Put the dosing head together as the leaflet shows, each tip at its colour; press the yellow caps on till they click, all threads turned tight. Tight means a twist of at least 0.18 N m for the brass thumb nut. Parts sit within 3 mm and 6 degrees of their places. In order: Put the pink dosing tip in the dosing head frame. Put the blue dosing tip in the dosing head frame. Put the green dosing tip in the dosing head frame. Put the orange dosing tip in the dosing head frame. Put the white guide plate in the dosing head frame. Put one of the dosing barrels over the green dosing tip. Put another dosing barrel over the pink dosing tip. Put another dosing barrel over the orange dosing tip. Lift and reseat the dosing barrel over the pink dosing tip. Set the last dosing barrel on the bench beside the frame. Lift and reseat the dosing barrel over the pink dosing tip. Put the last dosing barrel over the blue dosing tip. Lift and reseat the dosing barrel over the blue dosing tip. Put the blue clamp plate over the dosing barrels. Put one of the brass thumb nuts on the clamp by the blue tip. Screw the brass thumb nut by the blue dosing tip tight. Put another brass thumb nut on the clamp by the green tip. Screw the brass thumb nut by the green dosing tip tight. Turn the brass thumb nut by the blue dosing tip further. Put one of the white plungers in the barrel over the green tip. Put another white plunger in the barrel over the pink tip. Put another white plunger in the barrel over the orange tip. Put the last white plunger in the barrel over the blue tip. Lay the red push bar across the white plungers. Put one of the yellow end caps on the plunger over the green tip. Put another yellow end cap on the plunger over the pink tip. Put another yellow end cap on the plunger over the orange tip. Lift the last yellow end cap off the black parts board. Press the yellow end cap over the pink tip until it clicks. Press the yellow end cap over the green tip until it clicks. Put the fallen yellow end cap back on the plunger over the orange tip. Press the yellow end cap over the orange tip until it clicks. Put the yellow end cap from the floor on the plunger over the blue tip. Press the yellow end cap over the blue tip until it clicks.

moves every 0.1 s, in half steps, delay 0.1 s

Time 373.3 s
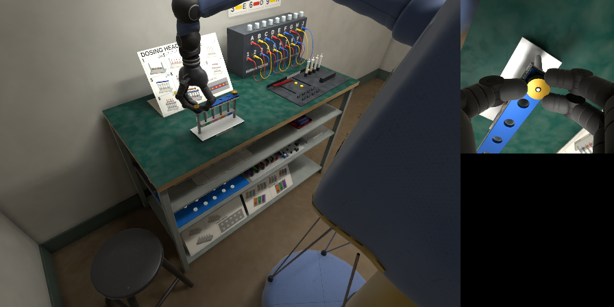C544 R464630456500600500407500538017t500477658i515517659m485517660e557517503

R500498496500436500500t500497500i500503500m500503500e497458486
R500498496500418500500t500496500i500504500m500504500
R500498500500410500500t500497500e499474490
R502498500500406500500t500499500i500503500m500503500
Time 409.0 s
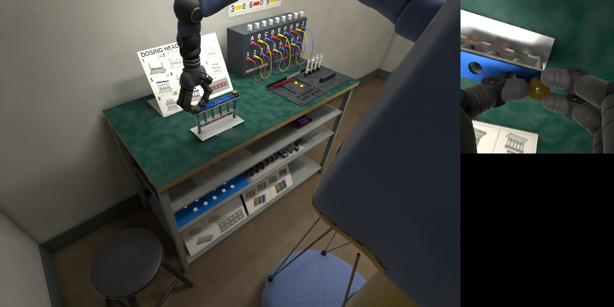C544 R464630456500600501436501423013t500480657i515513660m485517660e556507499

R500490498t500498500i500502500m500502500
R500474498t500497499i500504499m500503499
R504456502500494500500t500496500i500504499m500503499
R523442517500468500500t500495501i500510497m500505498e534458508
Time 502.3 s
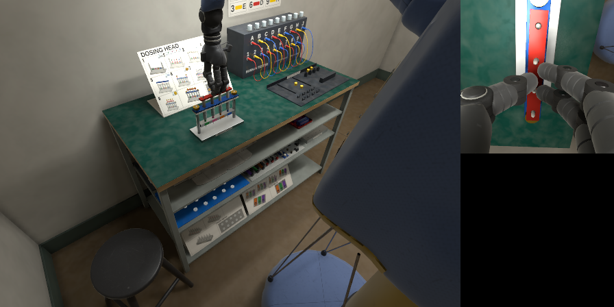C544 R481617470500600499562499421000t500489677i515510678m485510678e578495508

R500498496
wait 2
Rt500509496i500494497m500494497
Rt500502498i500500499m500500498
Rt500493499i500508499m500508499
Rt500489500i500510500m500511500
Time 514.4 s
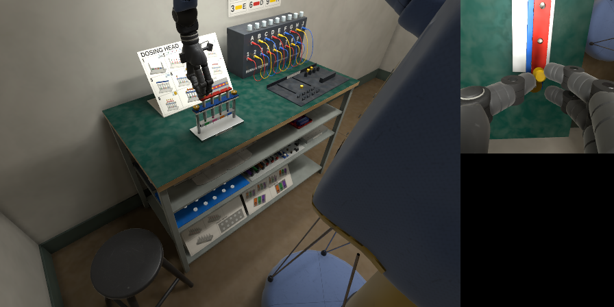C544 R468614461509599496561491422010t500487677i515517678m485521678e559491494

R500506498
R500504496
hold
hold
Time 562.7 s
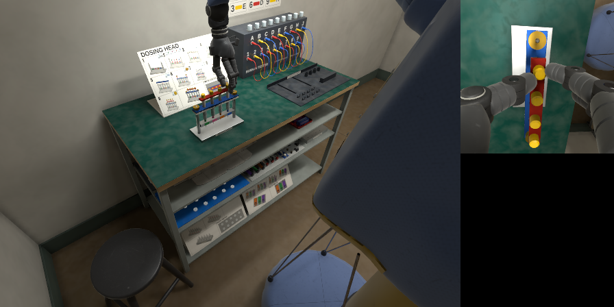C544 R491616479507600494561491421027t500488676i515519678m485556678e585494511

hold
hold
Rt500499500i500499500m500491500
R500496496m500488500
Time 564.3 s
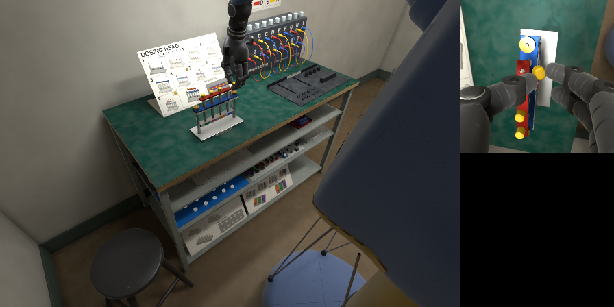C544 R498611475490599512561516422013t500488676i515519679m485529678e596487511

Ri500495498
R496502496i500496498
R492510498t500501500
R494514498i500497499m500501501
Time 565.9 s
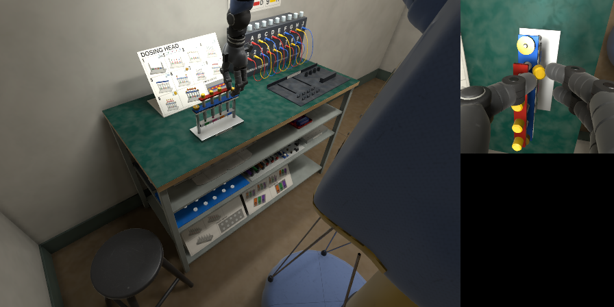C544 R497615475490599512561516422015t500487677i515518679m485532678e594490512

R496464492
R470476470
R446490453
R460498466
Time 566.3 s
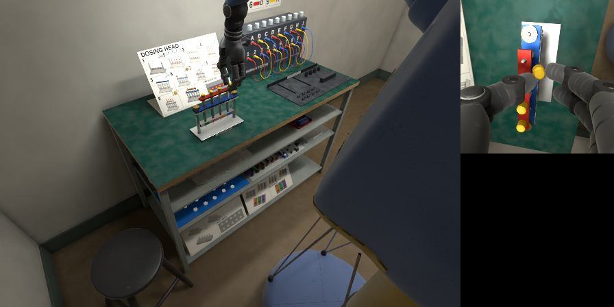C544 R491610470490599512561515422015t500487677i515518679m485532678e588487508

R487498487
hold
hold
hold
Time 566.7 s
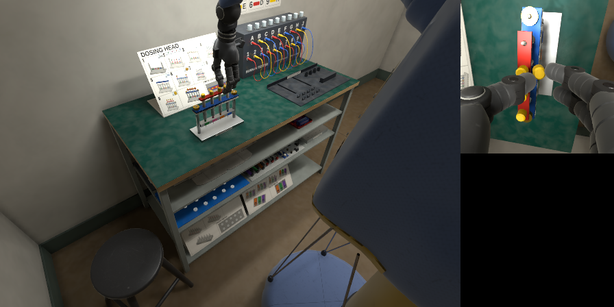C544 R490610469490599512561515422015t500487677i515518679m485532678e586487508

hold
R496498496
R496498496
hold
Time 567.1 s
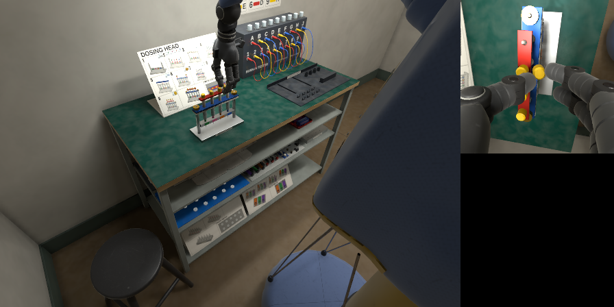C544 R489611468490599512561515422015t500487677i515518679m485532678e586487508

hold
R502504498
R502510498
R500514498
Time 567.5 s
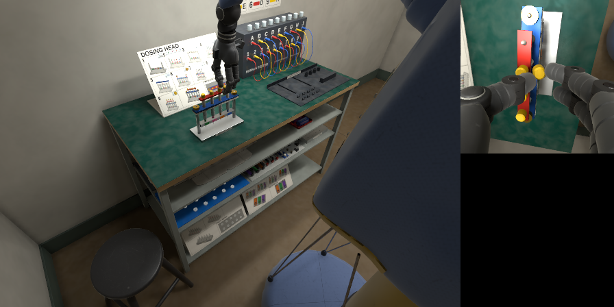C544 R490612468490599512561516422015t500487677i515518679m485532678e586488508

R500516498
R500520496e494512504
R500522496
R500520498
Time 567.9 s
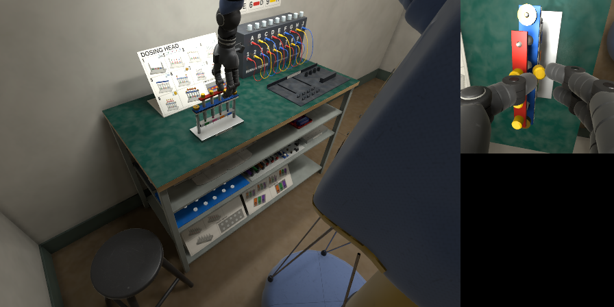C544 R490616468490599512561515422013t500489676i515519679m485532678e584490508

R500516500
R498510500
Rt500485502i500503500m500489500
Rt500479502i500506500m500491500
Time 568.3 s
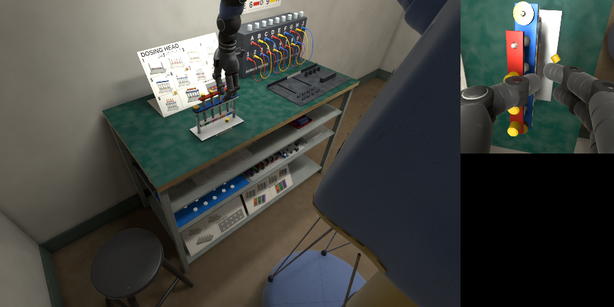C544 R490619468490599512561516422008t500492674i515517678m485530678e583492509

Rt500476503
R498498502t500478503
Rt500482503
R500498498t500486502
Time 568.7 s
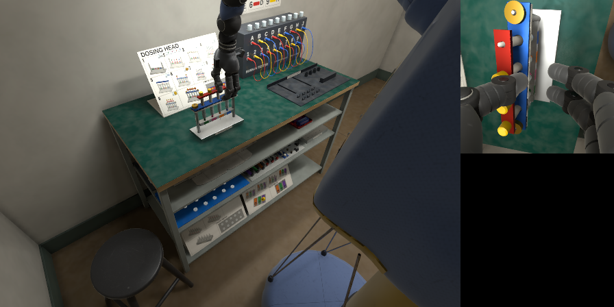C544 R490619468490599512561516422026t500474675i515522678m485523678e583491509

Rt500489502
Rt500491502
Rt500493503
hold
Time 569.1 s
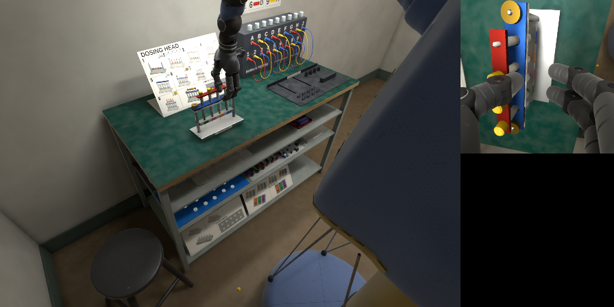C544 R490619467490599512561516422028t500472676i515522678m485523678e583491509

Rt500494503
R496482500t500494502
R496462502t500495502
R498458502
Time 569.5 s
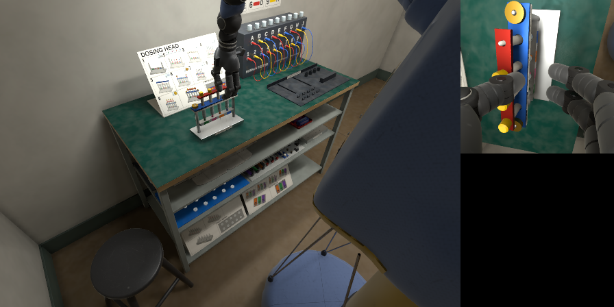C544 R490615468490599512561516422026t500474677i515522678m485523678e584489508

R498466500t500494502
R500482498t500502500
Rt500506499
R500496496t500507498
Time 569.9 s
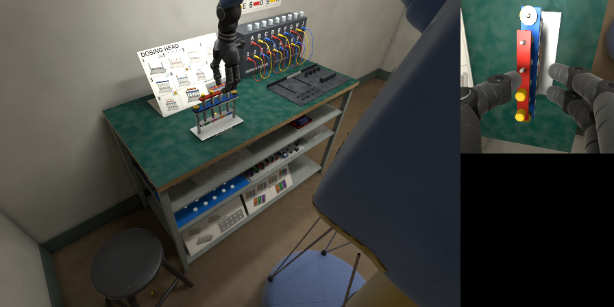C544 R490611468490599512561515422028t500472678i515522678m485523678e586487508

hold
hold
hold
hold
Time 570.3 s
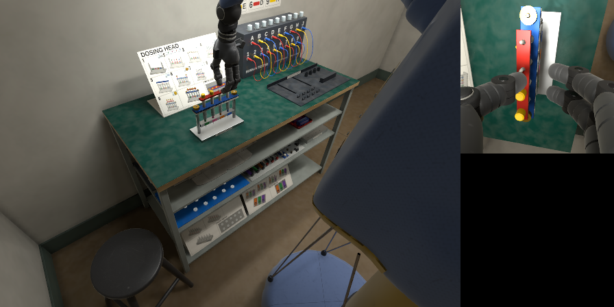C544 R490611468490599512561515422024t500476677i515522678m485523678e586487508

R502496498
hold
hold
hold
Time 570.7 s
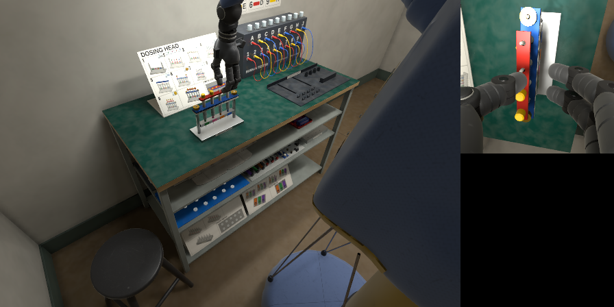C544 R490611468490599512561515422024t500476677i515522678m485523678e586487508

R469500476e465500484
R442502457
R454504465
R485508487
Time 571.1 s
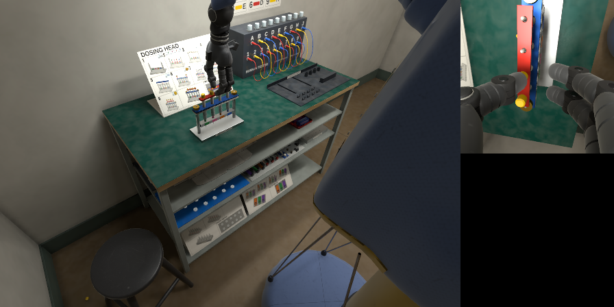C544 R482611462491599512561515422024t500476677i515522678m485523678e577487503

R504512500
R506514500
R500518498
R498528494
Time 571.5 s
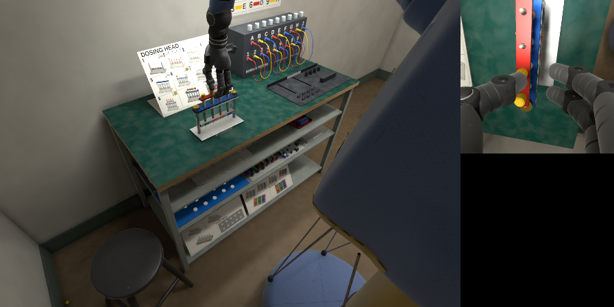C544 R482614463490599513561516422024t500476676i515522678m485523678e577489504

R500532496
R500536498
R500536498t500499503
hold
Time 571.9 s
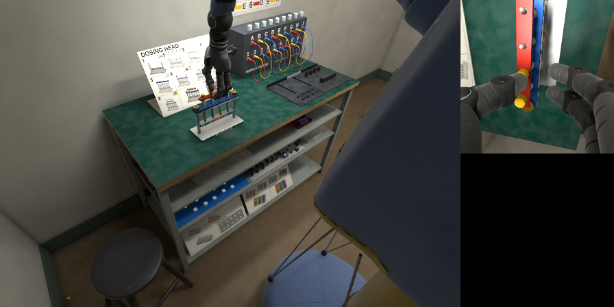C544 R482614463488598515560519423023t500477674i515522678m485523678e576489504

R502534496
R502532496t500498504
R502516496
R502500496t500497505e504500502
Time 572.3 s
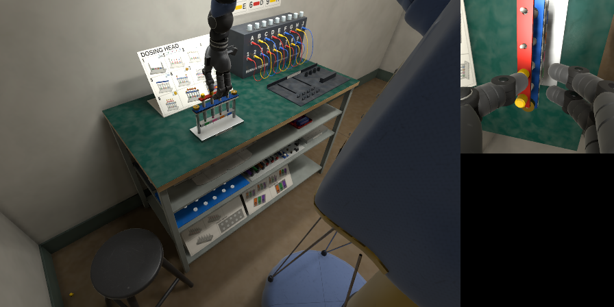C544 R482614463488598515560519423023t500477676i515522678m485523678e576489504

R502488496
R496480492
R471480472t500499500
R448488453t500501498
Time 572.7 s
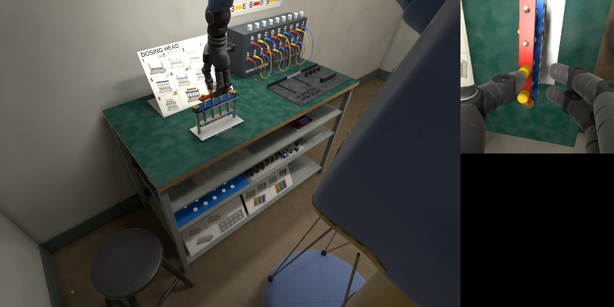C544 R479611461490599512561516422026t500474680i515522678m485523678e574487502

R458496462t500501497
Rt500501498
hold
hold
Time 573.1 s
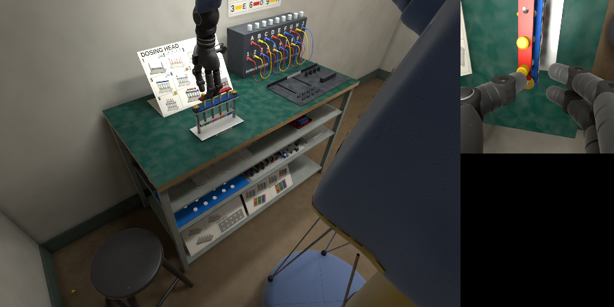C544 R474611456491599512561515422024t500476677i515522678m485523678e569487499

hold
hold
R496498494
hold
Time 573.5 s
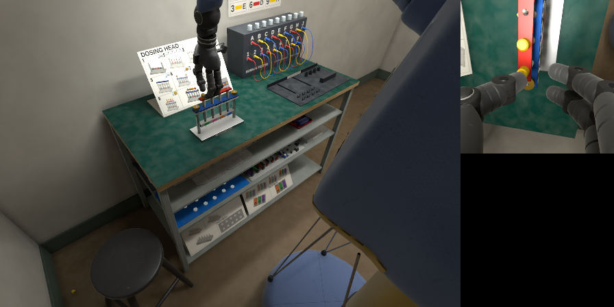C544 R474611456490599512561515422024t500476677i515522678m485523678e569487499

hold
hold
R502506496
R502512496
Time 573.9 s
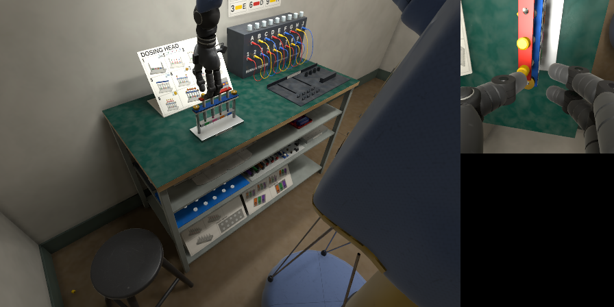C544 R474611456490599512561515422024t500476677i515522678m485523678e569488499

R500514496
R500514498
R500520498e494512502
R500528496
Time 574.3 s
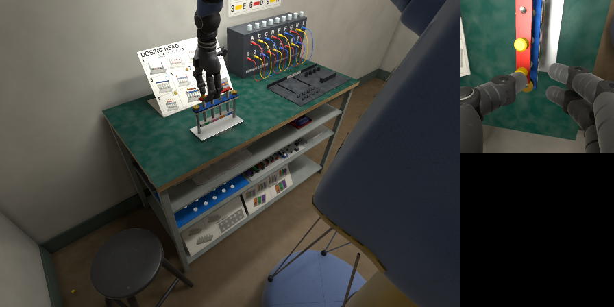C544 R474614456490599513561516422024t500476676i515522678m485523678e568489499

R502534496
R502538498
R502538498
Rt500501502
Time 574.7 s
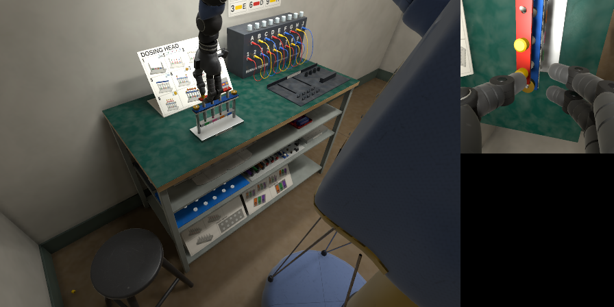C544 R474614456488598515560520423024t500476675i515522678m485523678e567489499

hold
R502532496t500500503
R502518496
R502500498t500500504
R502488498
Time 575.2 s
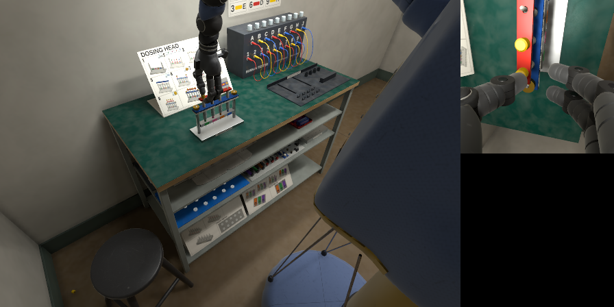C544 R474614456488598515561519423024t500476676i515522678m485523678e568489499

R502480496
R502482494
Rt500500499
Rt500500498
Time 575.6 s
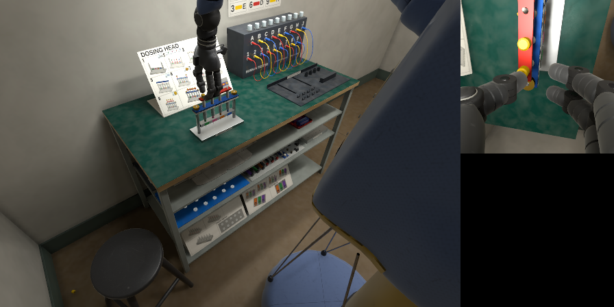C544 R474611456490599512561516422024t500476679i515522678m485523678e569488499

R500498498
hold
hold
hold
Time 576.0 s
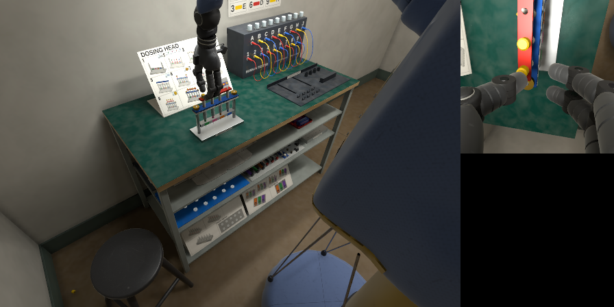C544 R474611456490599512561515422024t500476677i515522678m485523678e569488499

R502498498
hold
hold
hold
R527498518e527498516
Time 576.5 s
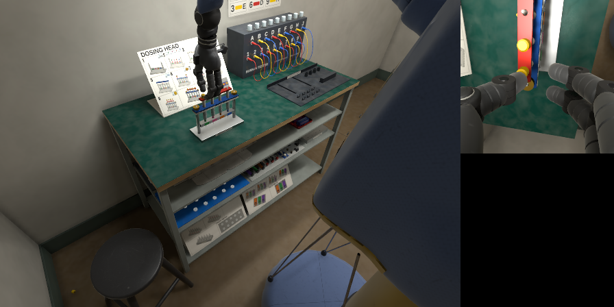C544 R474611456490599512561515422024t500476677i515522678m485523678e569488499

R552498537e554496529
R564496546
R562498543
R554498539
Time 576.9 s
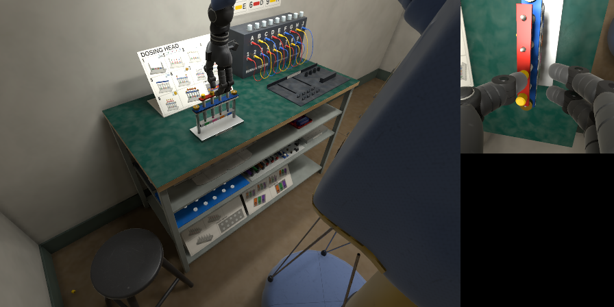C544 R487611466490599512561516422024t500476677i515522678m485523678e583487506

R546498533
R544498530e551500521
R541496528
R525496515
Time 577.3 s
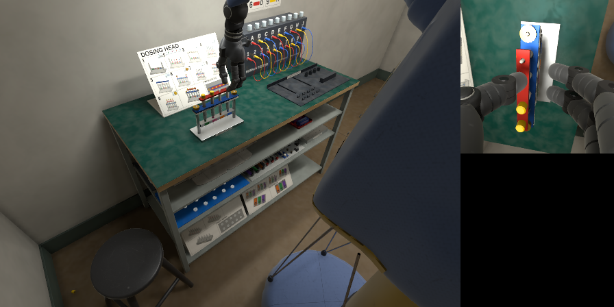C544 R497611474490599512561516422024t500476677i515522678m485523678e595487511

R508498504
hold
R498500496
R498504496
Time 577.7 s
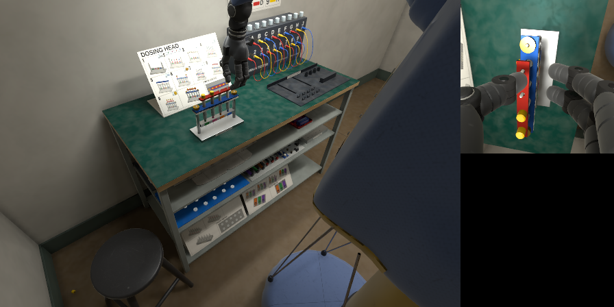C544 R498611475490599512561515422024t500476677i515522678m485523678e596487512

R500508496
R500512496
R500514498
R500518498
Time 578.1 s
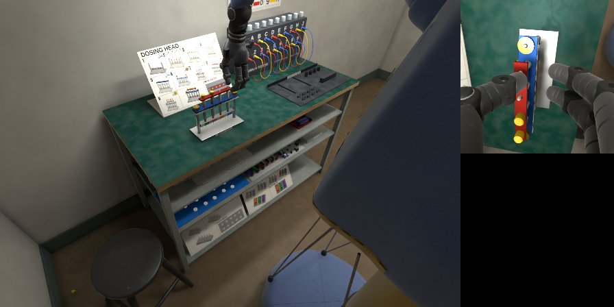C544 R498614475490599512561515422024t500476677i515522678m485523678e595489512

R500522496
R500526496
R502532496
R502534498
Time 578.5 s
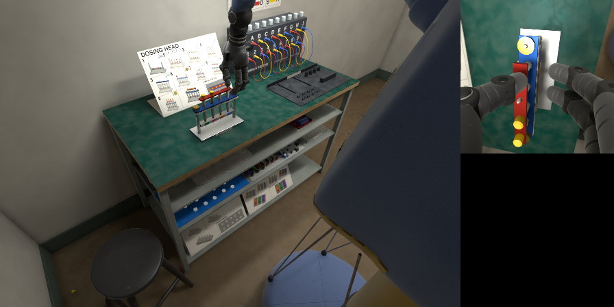C544 R498615475488598514560518422023t500477675i515522678m485523678e594490513

Rt500499502
hold
R502528496t500499503
R502510496t500498504
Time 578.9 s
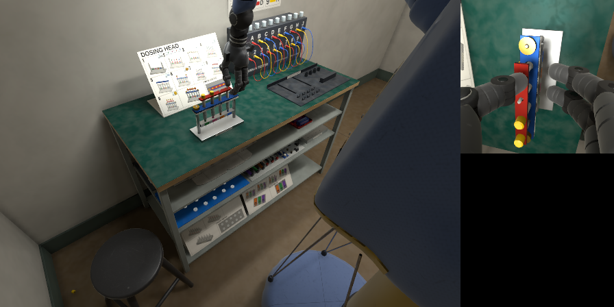C544 R498615475488598515560519423023t500477675i515522678m485523678e594490513

R502490496e504494498
R502478496
R502472496
R502476494t500501499
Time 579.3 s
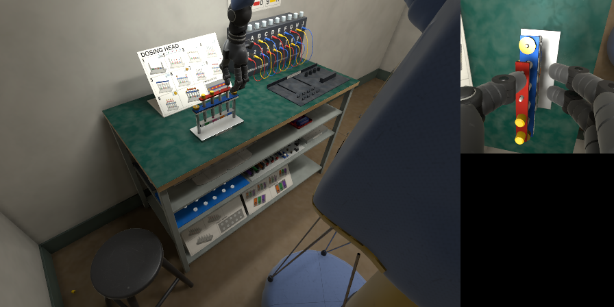C544 R498612475490599513561516422025t500475679i515522678m485523678e595488512

Rt500501498
hold
hold
R498504498
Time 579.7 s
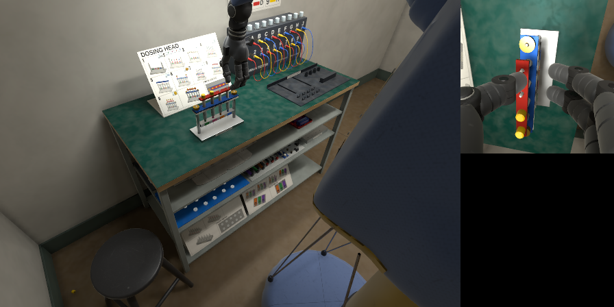C544 R498611475490599512561516422024t500476677i515522678m485523678e596487512

R498508498
R498512498
R498516498
R500520498
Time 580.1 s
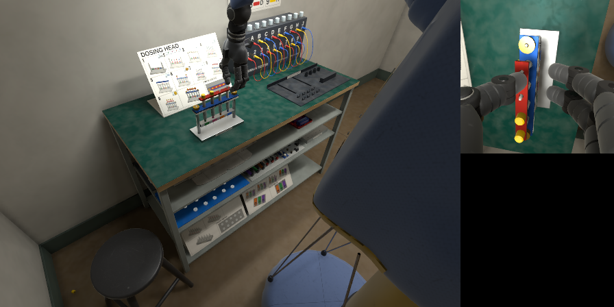C544 R498614475490599512561515422024t500476677i515522678m485523678e594489512

R500522496
R500524496
R502532496
R502534496t500499502
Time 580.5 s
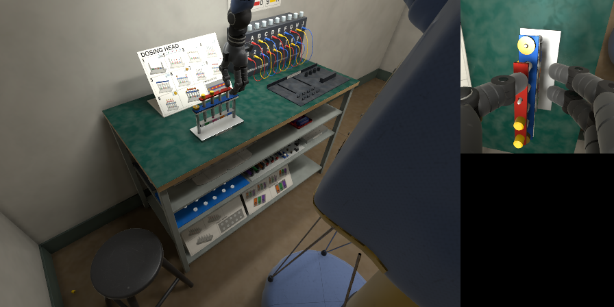C544 R497616475489598514561518422023t500477675i515522678m485523678e594491513

hold
hold
R502526498t500498504
R502508496e500502500
